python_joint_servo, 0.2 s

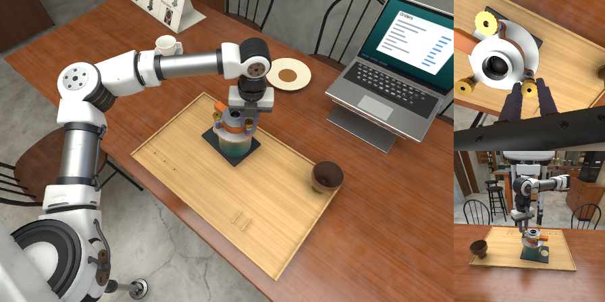R joints -49 104 85 95 75 93 -83, 763 -3 933, -1 0 -100, 58 -82 0, 23. Torso joints 555. Base. Camera 385 -250 1537, 38 34 -86, 64 -77 -2
arm.servo_j([-0.851, 1.822, 1.491, 1.658, 1.304, 1.628, -1.441])
arm.gripper.move(0.023)
torso.move(0.555)
base.move(0.000, 0.000, 0.000)

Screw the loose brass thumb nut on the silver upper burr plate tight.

arm.servo_j([-0.847, 1.788, 1.461, 1.660, 1.341, 1.657, -0.919])
arm.gripper.move(0.017)
